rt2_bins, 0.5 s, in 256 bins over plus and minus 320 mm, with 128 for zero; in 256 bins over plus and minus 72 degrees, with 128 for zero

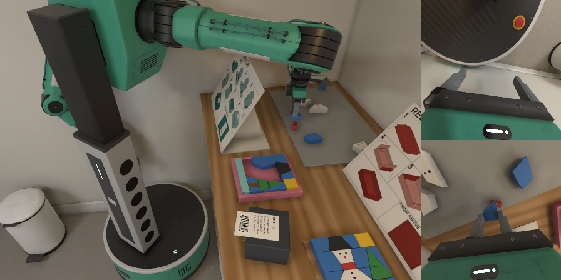R 404 -545 944, 0 0 -100, -91 -40 1, 32. L 85 241 467, -1 0 -100, -64 76 0, 110. Base. Camera -564 -813 1593, 63 45 -63, 55 -83 -5

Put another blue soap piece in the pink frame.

0 78 107 128 128 128 81 194 128 128 128 128 128 128 0 128 128 128
